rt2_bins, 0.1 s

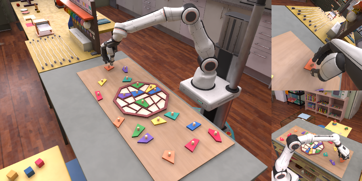R 587 -424 73, -1 2 -100, 20 -98 -2, 25, tips 21 43 177, 34 89 178, 9 90 178, -14 57 93, -30 55 85. Base. Camera 1097 796 797, -41 -69 -60, -85 52 -1

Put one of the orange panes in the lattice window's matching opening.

0 128 126 126 127 128 128 209 128 128 128 128 128 128 128 128 128 128 128 128 128 128 128 128 128 128
